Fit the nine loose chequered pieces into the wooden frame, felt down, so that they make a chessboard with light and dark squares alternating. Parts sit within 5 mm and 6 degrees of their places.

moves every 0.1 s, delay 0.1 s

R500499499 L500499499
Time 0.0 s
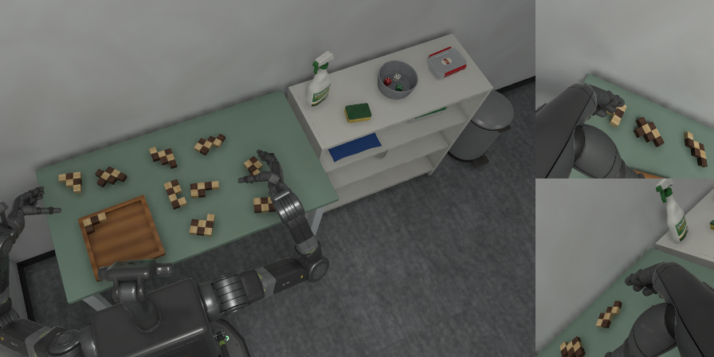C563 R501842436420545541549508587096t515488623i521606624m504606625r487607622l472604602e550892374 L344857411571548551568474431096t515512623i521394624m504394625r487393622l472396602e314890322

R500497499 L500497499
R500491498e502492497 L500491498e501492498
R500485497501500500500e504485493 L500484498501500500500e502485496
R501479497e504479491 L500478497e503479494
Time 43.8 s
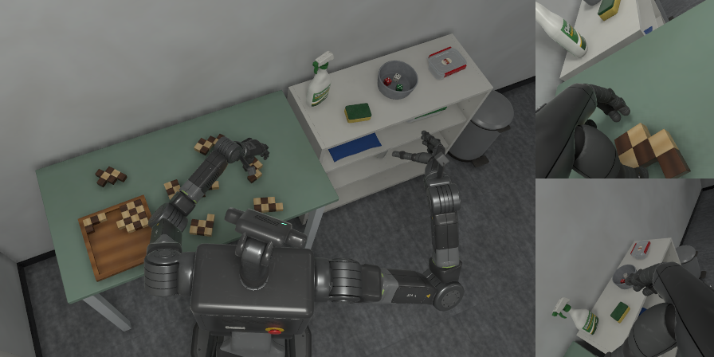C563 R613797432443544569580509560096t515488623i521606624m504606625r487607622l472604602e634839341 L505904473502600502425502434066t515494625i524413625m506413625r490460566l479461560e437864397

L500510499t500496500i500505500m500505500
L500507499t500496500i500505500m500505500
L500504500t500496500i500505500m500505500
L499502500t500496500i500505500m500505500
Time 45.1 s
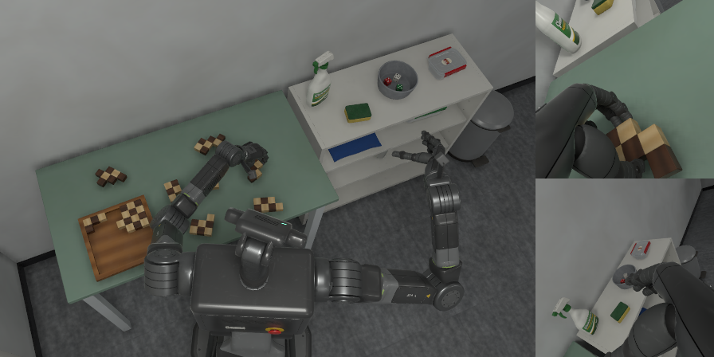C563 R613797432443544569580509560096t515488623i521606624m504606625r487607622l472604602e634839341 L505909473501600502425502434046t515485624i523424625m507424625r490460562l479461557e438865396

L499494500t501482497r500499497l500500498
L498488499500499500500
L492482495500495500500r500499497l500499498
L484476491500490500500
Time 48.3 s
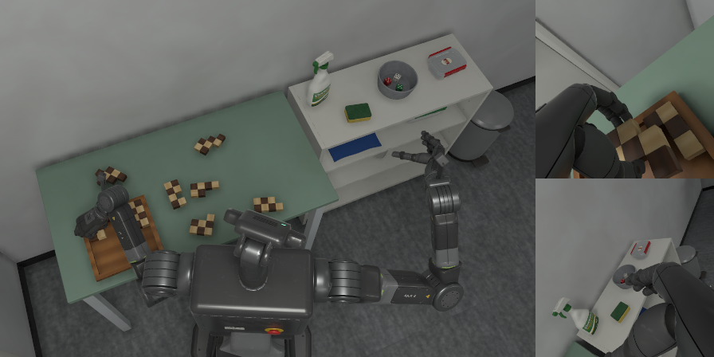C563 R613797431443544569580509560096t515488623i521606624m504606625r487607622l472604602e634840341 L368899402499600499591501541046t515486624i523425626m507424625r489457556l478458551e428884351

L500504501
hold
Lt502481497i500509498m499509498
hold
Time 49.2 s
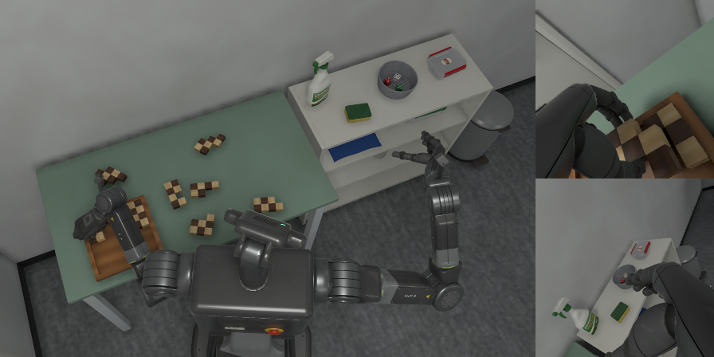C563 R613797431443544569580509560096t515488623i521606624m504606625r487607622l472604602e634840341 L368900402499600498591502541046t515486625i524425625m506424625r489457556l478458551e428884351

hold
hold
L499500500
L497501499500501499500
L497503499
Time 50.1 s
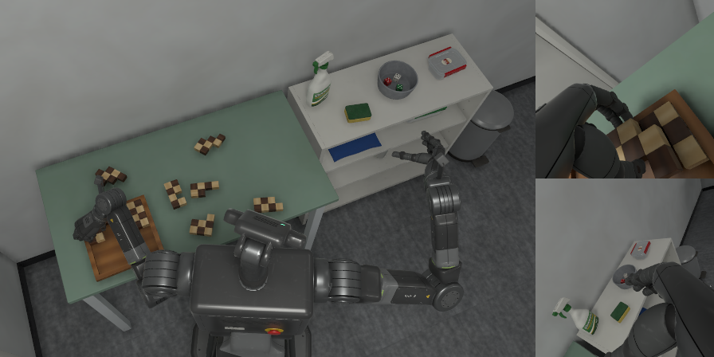C563 R613797431443544569580509560096t515488623i521606624m504606625r487607622l472604602e634840341 L368903402499600499591501541046t515486625i524425625m506424625r489457556l478458551e428884350

L499505501
L499505501
L499505501
L499505500
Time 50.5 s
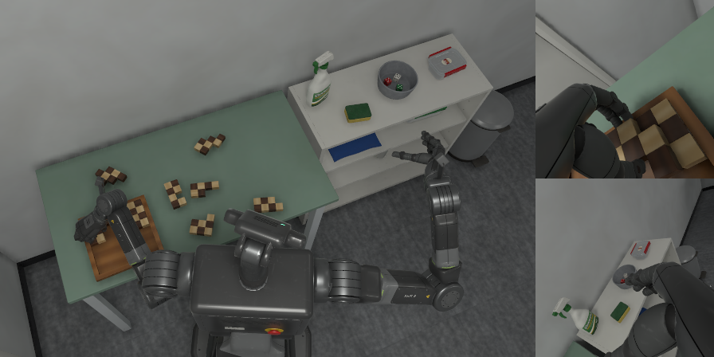C563 R613797431443544569580509560096t515488623i521606624m504606625r487607622l472604602e634840341 L368905402499600499591501541046t515486625i524425625m506424625r489457556l478458551e429885350

L498504501
L498504501
L498504501
L499500501
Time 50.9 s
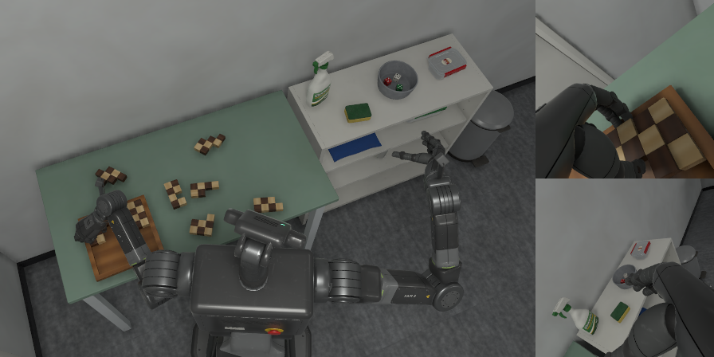C563 R613797431443544569580509560096t515488623i521606624m504606625r487607622l472604602e634840341 L367907402499600499591501541046t516486625i524425625m506425625r489457556l478458551e430885350

hold
hold
hold
hold
hold
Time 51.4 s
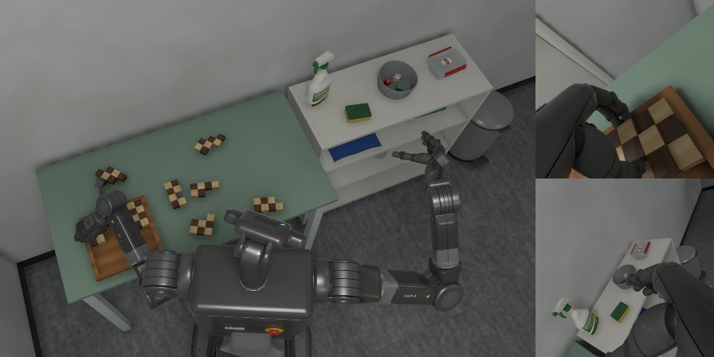C563 R613797431443544569580509560096t515488623i521606624m504606625r487607622l472604602e634840341 L367907402499600498591501541046t515486625i524425625m506425625r489457556l478458551e430885350

L499499500t501483497i499508499m500508498
Lt500492499i500503499m500503499
Lt500501500i500499500m499500500
L500499501t500501500m500499500
L500498501t500502500i500499500m500498500
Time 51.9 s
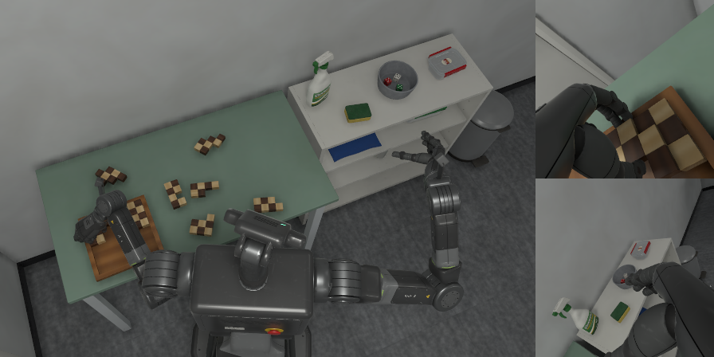C563 R613797431443544569580509560096t515488623i521606624m504606625r487607622l472604602e634840341 L367907402499600499591501541049t515487624i524424625m506424625r489457556l478458551e429885350

Lt500502500i500498500m500498500
Lt500503500i500496500m500496500
Lt500503500i500494500m500494500r500500503l500501504
Lt500501500r500501504l500501503
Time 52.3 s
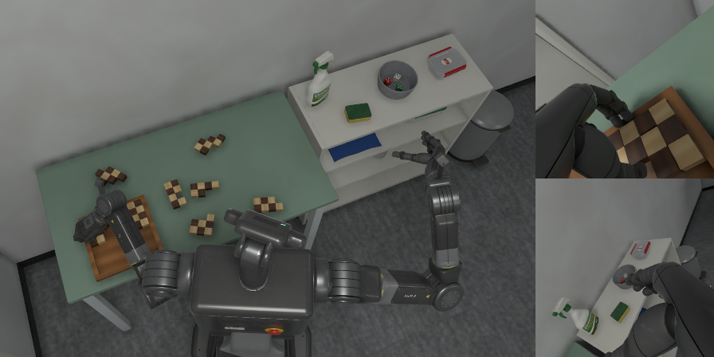C563 R613797431443544569580509560096t515488623i521606624m504606625r487607622l472604602e634840341 L367906402499600499591501541055t515490625i524420625m506420626r489457556l478458551e429885350

L499499500r501502507l501502506
L499493500t500504500i500494500m500494500r500501504l501500503
L500485502r500499503l500500503
L505479508500502500500r500500502l500500502
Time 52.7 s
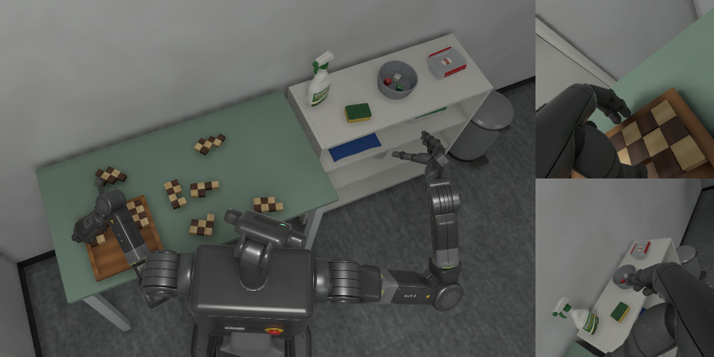C563 R613797431443544569580509560096t515488623i521606624m504606625r487607622l472604602e634840341 L367904402499600499591501541063t515492625i524414625m506414626r490459563l478460557e429885350

L512477514499504500500r500500502
L520477523499506500500
L527479531500508500500r500500501l501500501
L533486538500511500500r500501501
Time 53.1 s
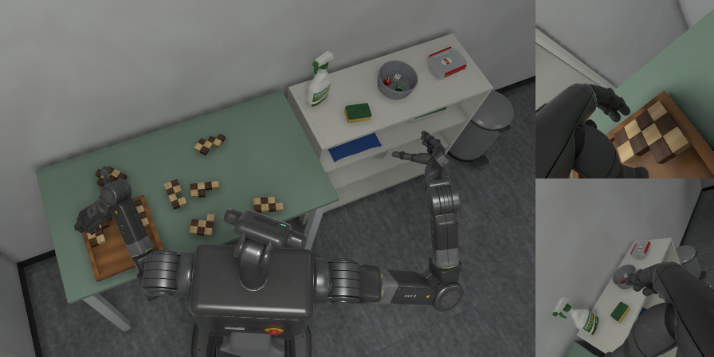C563 R613797431443544569580509560096t515488623i521606624m504606625r487607622l472604602e634840341 L374895409499600498594502534068t515495625i524412625m506411625r490459565l478460558e428884355

L537495543500512499500e510497520
L539500545500512499500r500501501l500501501e512497521
L539500545500512500500e514497522
L539500544501512500500e516496522
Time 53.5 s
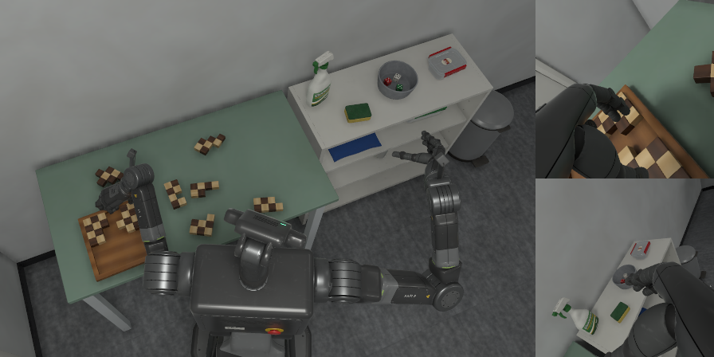C563 R613797431443544569580509560096t515488623i521606624m504606625r487607622l472604602e634840341 L390892427499600498598502518068t515495625i524412625m506411625r490460566l479461559e432882364

L539500544501513499500
L539500544501513499500
L539500545500512500500
L538500544500512500500
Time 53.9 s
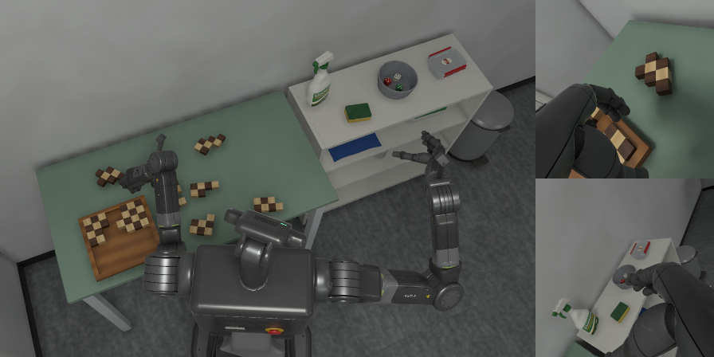C563 R613797431443544569580509560096t515488623i521606624m504606625r487607622l472604602e634840341 L410892447498600499600502497068t515495625i524412625m506411625r490460566l478461560e442879377

L538500544501512499500
L539500544501513499500
L539500544501512500500
L539500544501512500500
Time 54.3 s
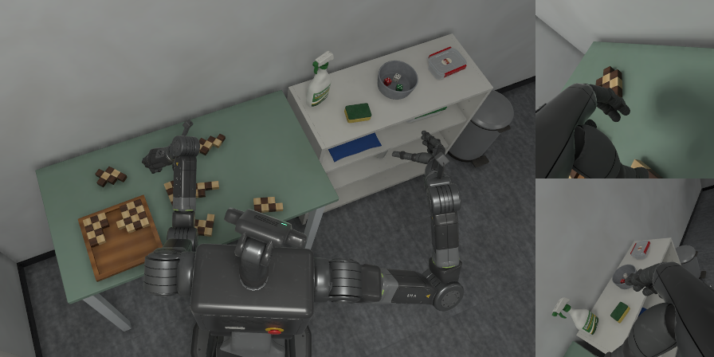C563 R613797432443544569580509560096t515488623i521606624m504606625r487607622l472604602e634839341 L425892463498600499598501481068t515495625i524412625m506411625r490460566l478461560e448875384

L538499544501512499500e507479526
L538499544501513499500e502476528
L537501543501513500500e501474528
L534511538501511499500e505475525
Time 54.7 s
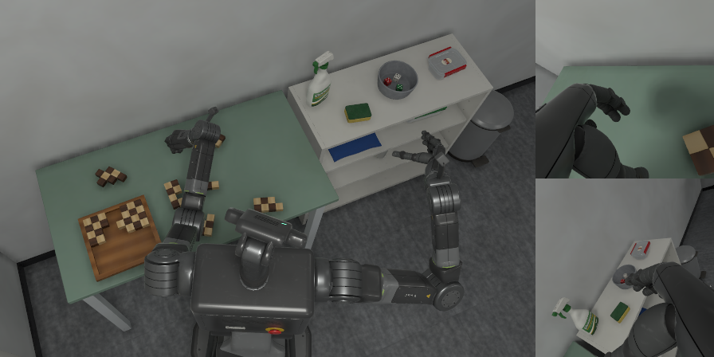C563 R613797432443544569580509560096t515488623i521606624m504606625r487607622l472604602e634839341 L443892482498600500593502464068t515495625i524412625m506411625r490460566l478461560e452865396

L530519534501509499500e505475522
L522521525501507499500e504478518
L514517517501505499500e502483513
L507512508501503499500e500491508
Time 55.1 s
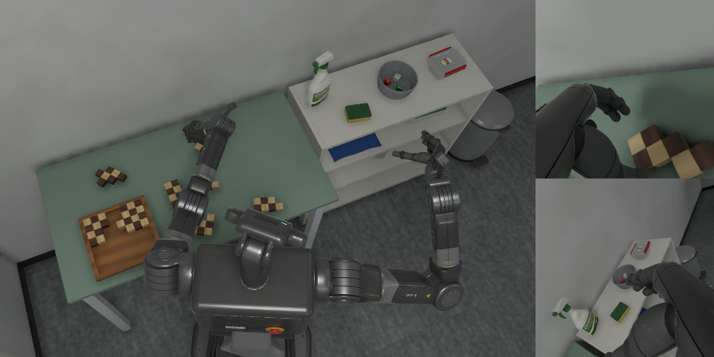C563 R613797432443544569580509560096t515488623i521606624m504606625r487607622l472604602e634839341 L455900495498600500588502452068t515495625i524412625m506411625r490460566l478461560e455853407

L501509502e499497503
Le499500501
L498501499
hold
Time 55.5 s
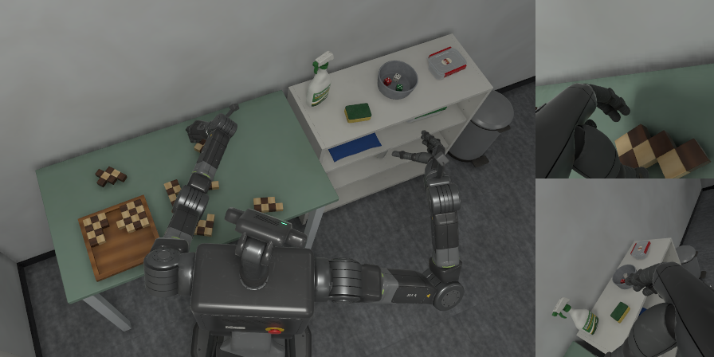C563 R613797432443544569580509560096t515488623i521606624m504606625r487607622l472604602e634839341 L456903496499600501587502451068t515495625i524412625m506411625r490460566l478461560e454852407

hold
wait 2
L499499498
L499498498
hold
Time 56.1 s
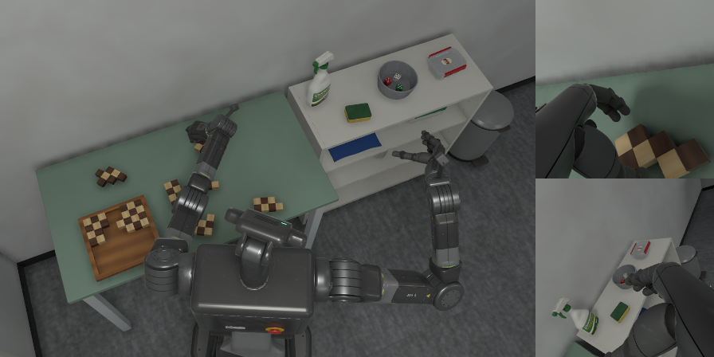C563 R613797432443544569580509560096t515488623i521606624m504606625r487607622l472604602e634839341 L456903496499600501587502451068t515495625i524412625m506411625r490460566l478461560e454852407

hold
hold
L499503500t500495500i499506500m500505500
L498508500
L499511499i500506500m500505500
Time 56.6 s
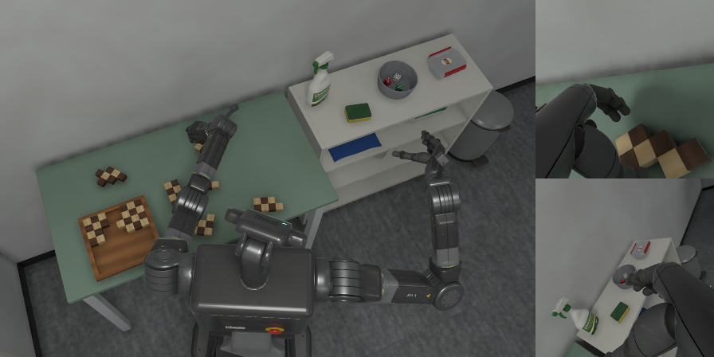C563 R613797432443544569580509560096t515488623i521606624m504606625r487607622l472604602e634839341 L456903496499600501587502451067t515494625i524413625m506412625r490460566l478461560e454852407

L499510499t500496500i500505500m500505500
L500509499t500496500i500505500m500505500
L499506500500500500500t500496500i500505500m500505500
L499504500t500496500i500505500m500505500e498496503
